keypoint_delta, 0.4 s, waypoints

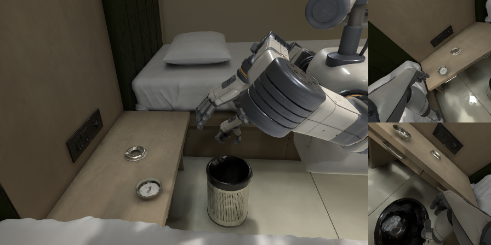R 162 662 927, 1 100 -1, -99 1 12, 16, tips 17 25 106, 17 68 108, 7 44 75, -10 40 66, -21 39 59. L 85 343 588, 1 100 3, 99 -1 -12, 96, tips 15 12 123, 21 -106 124, 4 -106 125, -13 -107 122, -28 -104 102. Camera 1091, -3 50 86, 100 6 0

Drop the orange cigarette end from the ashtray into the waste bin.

done
